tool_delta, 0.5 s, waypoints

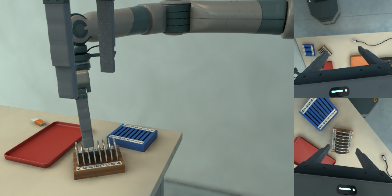R -154 329 649, 9 99 -11, 24 -13 -96, 110. L -87 114 423, 0 100 0, -25 0 -97, 128. Camera 426, 0 34 94, 100 0 0

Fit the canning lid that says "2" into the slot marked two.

R496492549500500500472 L500500500500500500500
